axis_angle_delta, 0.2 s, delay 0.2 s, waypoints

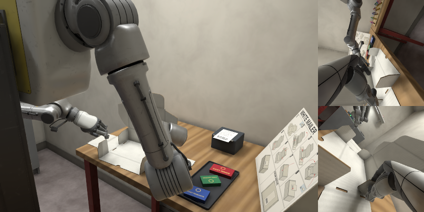R 524 -94 38, 44 18 -88, 32 88 34, 0, tips 19 45 121, 19 59 124, 7 48 67, -11 47 60. L 386 121 94, 62 -11 -78, 1 99 -14, 27, tips 15 -21 123, 17 -80 124, 7 -47 80, -11 -44 71. Base. Camera -362 -635 618, 80 49 -34, 52 -85 1

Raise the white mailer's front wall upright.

right position: 0.0 0.1 -0.7; rotation: -0.15 0.54 0.83 0.7; gripper: 0.1; thumb: 0.2 2.0 -0.7; index: 0.6 -2.4 -1.8; middle: 0.0 0.0 0.1; ring: 0.0 0.0 0.0
left position: -0.1 0.0 -0.5; rotation: 0.04 0.99 0.14 0.6; gripper: 2.3; thumb: 0.0 -0.4 0.0; index: 0.0 0.3 0.0; middle: 0.0 0.0 -0.1; ring: 0.0 0.0 -0.1
base: 0.0 0.0 0.0
